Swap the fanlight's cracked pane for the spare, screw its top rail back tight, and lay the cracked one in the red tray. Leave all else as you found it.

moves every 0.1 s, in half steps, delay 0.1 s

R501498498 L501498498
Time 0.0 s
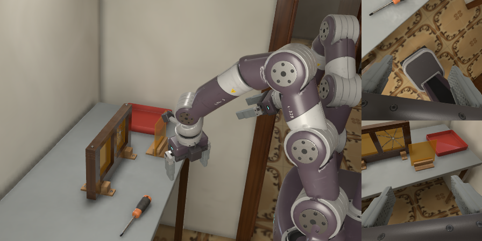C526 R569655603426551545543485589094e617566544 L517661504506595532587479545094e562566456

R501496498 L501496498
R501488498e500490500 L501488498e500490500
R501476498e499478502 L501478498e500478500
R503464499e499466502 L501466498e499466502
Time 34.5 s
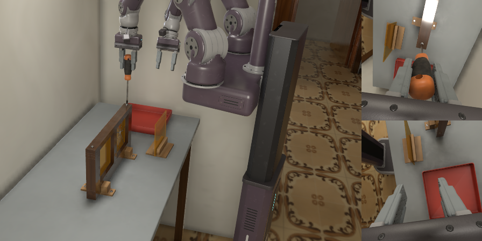C526 R497655692491590458402500521055e524542691 L461640643500600500407500538034e493535603

L499498496500620500500
L499500497500618500500
L501502498499606502500
L501504498502582501500
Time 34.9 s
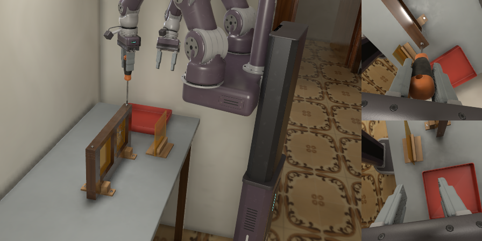C526 R497655692491590458402500521055e524542691 L461640643500600500466500594034e492536603

L501506496502526501500
L501506496500468500500
L503504497500420500500
L503502497500392500500
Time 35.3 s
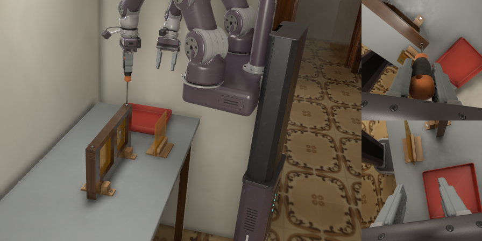C526 R497655692491590458402500521055e524542691 L461641643499600500455500589034e492536603

L503502497503380499500
L503502497503378499500
L503502499503378499500
L503502499501378498500
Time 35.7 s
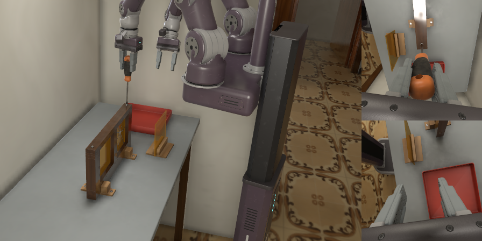C526 R497655692491590458402500521055e524543691 L461641643500600500403500523034e492536603

L502502501500378500500
L502502501502376501500
L501502498502376501500
L501502498502378501500
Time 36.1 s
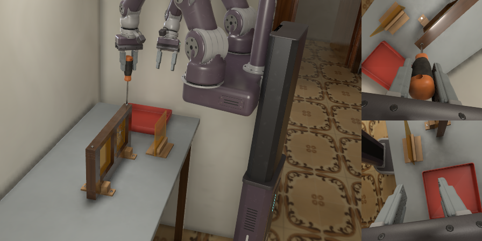C526 R497655692491590458402500521055e524542691 L461641644500600499420499440034e492536603

L501502498502378501500
L500502500502378501500
L499502497502376501500
L499502497502376501500
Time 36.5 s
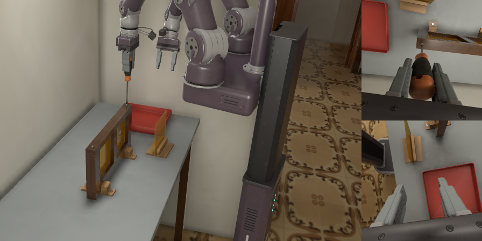C526 R497655692491590458402500521055e524542691 L461641644500600499495499400034e492537603

L499502497502376501500
L499502497502378501500
L499502497502376501500
L499502497500376500500
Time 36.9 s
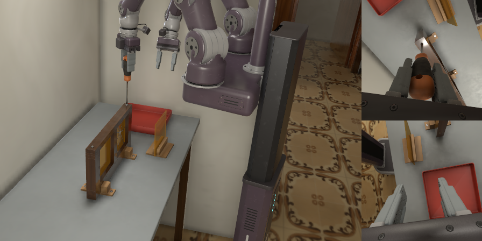C526 R497655692491590458402500521055e524542691 L461641644500600500574500433034e492537603

L499502497500376500500
L499502496500380500500
L500502494501394503500
L500502494499412502500
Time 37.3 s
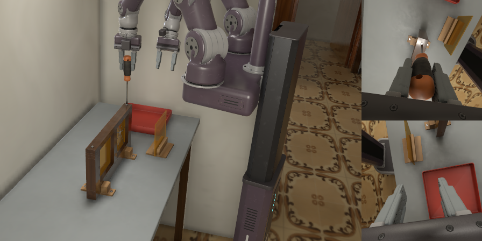C526 R497655692491590458402500521055e524542691 L460641644500600500600500510034e492537603

L499502496500446500500
hold
hold
hold
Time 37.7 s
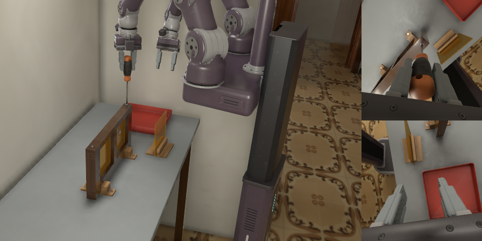C526 R497655692491590458402500521055e524542691 L460641644501600500595499532034e492537603

L501496496499522502500
L501490496499552502500
L501488496500584500500
L503494497500606500500
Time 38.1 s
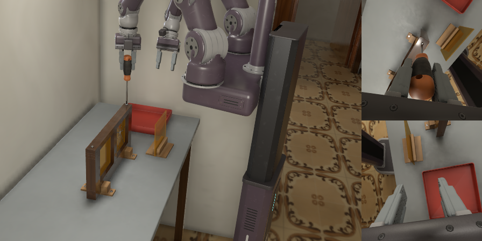C526 R497655692491590458402500521055e524542691 L460640644500600500600500498034e492536603

L503498497500618500500
L504498499500620500500
L504498499500620500500
L503498497500620500500
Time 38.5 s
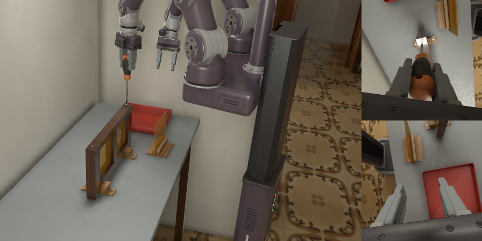C526 R497655692491590458402500521055e524542691 L461640644500600500563500423034e493536603

L501498496500622500500
L502498494500622500500
L504498495500620500500
L504498495500620500500
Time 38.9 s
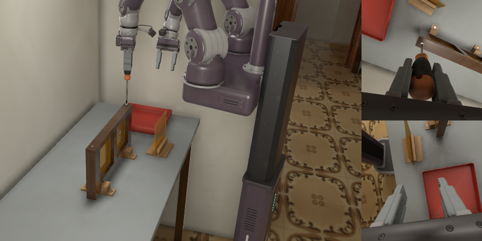C526 R497655692491590458402500521055e524542691 L461640644500600500481500402034e493536603

L501498496500620500500
L501498496500622500500
L501498496499620502500
L502498494499620502500
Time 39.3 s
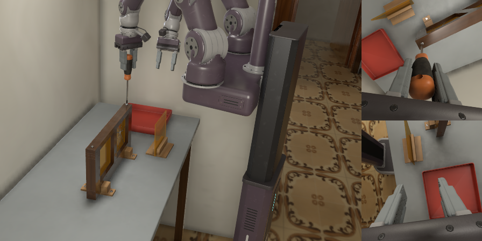C526 R497655692491590458402500521055e524542691 L461640644500600500407500462034e493536602

L502498494500620500500
L499498496500622500500
L499498496500620500500
L499498496500622500500
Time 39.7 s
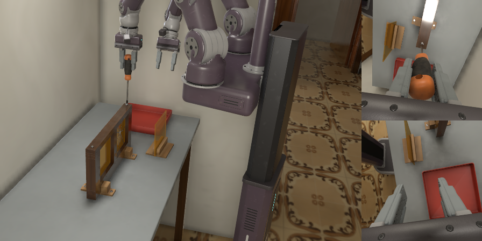C526 R497655692491590458402500521055e524542691 L461640643500600500412500547034e493536602

L499496496500622500500
L499498497502618501500
L499500497502604501500
L501504498499582502500
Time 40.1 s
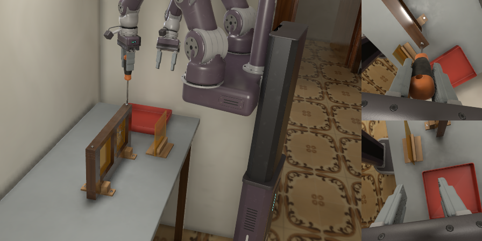C526 R497655692491590458402500521055e524542691 L461640643500600500465500594034e492536602

L501506498499526502500
L501506496502468501500
L503504497502422501500
L503502497500394500500
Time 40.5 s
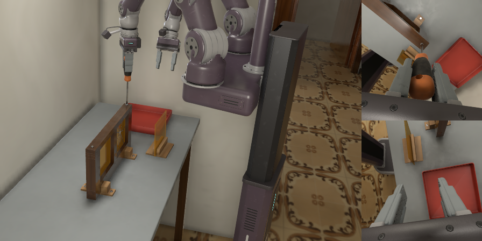C526 R497655692491590458402500521055e524542691 L461641643499600500455500589034e492536603

L503502497501380498500
L503502499503378499500
L503502499503378499500
L503502499503378499500
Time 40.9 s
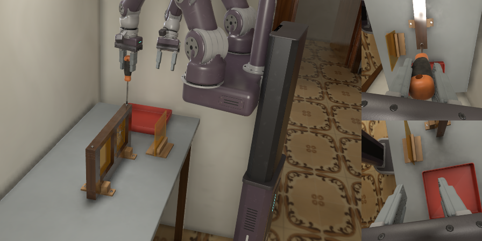C526 R497655692491590458402500521055e524543691 L461641643500600499403500524034e493536603

L503502499502376501500
L502502501502376501500
L500502500502376501500
L500502500503378499500
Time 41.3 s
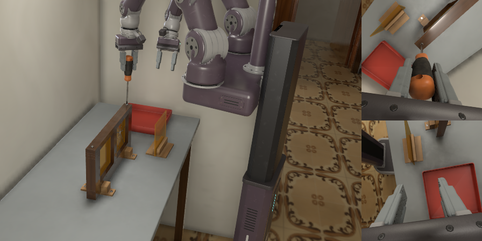C526 R497655692491590458402500521055e524543691 L461641644500600499420499440034e493537603

L499502497502378501500
L501502498502376501500
L501502498502376501500
L499502497502376501500
